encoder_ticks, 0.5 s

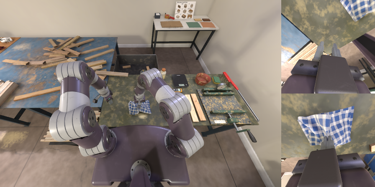R joints -30 48 30 83 -1 18 22, 408 9 883, 0 0 -100, 14 -99 0, 3. L joints 12 12 52 93 -1 23 -61, 385 261 986, 1 1 -100, -76 -65 -1, 30. Torso joints 827. Base. Head 0 57. Camera 12 1 1689, 54 0 -84, 0 -100 0
1710,2599,2389,2995,2041,2257,2302,3,2189,2179,2643,3103,2042,2308,1353,30,827,0,0,2048,2048,2700

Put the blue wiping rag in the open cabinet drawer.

1708,2572,2387,3012,2040,2268,2307,2,2189,2179,2643,3104,2042,2307,1353,30,827,0,0,2048,2048,2700
